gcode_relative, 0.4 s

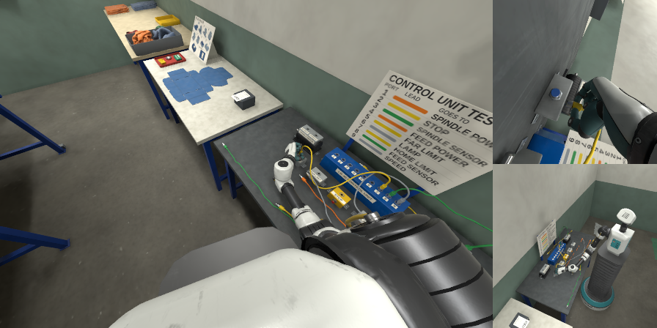R 479 -474 64, 1 -95 -32, 100 1 3, 2, tips 16 35 105, 18 58 107, 6 45 62, -10 44 56, -22 42 51. Base. Head -18 55. Camera 59 -26 730, 54 -18 -82, -32 -95 0

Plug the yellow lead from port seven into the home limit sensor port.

G91 G1 X-1.1 Y0.7 Z-14.0 A-0.1 B-1.8 C0.0 S0.0
